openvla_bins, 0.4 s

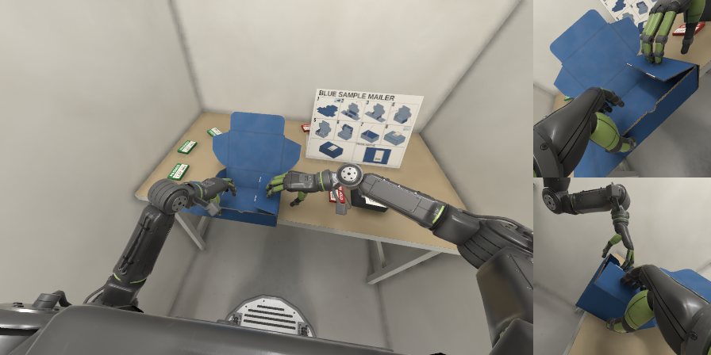R 50 72 597, -44 54 72, -88 -40 -24, 77, tips 15 2 124, 21 92 125, 4 95 126, -13 92 122, -27 91 108. L -137 85 602, 13 60 79, -41 76 -51, 72, tips 15 -8 124, 21 -88 125, 4 -103 125, -13 -92 122, -28 -93 108. Base. Head 7 49. Camera 584, 0 -66 -75

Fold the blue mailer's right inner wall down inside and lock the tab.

128 128 128 128 128 128 202 128 128 128 128 128 128 128 126 128 128 128 128 128 128 128 100 88 128 116 168 116 199 128 128 129 128 128 128 128 138 128 128 128 128 128 128 128 128 128 128 128 128
